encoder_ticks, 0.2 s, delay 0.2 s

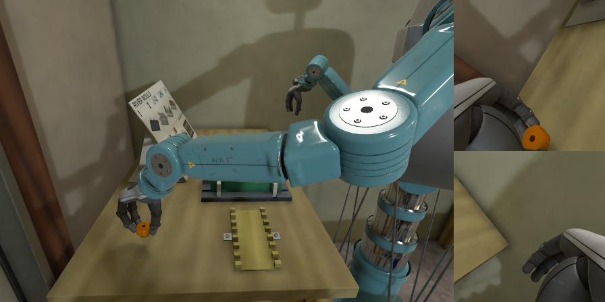R joints 15 7 -11 124 -24 -110 45, 429 -276 148, 1 -1 -100, 69 -73 1, 47, tips 15 15 124, 21 78 125, 4 78 126. L joints 38 56 -39 62 64 -41 1, 539 521 56, 0 0 -100, -100 -9 0, 27, tips 15 -25 124, 22 -67 125, 4 -66 125. Torso joints 383. Base. Camera 186 809 431, 42 -81 -41, -88 -47 2
2217,2126,1925,3459,1775,796,2555,47,15,15,124,21,78,125,4,78,126,2484,2687,1599,2758,2780,1586,2064,27,15,-25,124,22,-67,125,4,-66,125,383,0,0,2048

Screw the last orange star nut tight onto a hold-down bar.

2218,2126,1925,3459,1775,795,2555,48,14,15,124,21,78,125,4,78,126,2447,2732,1581,2879,2789,1587,2090,12,16,-38,120,21,-57,122,4,-62,124,383,0,0,2048
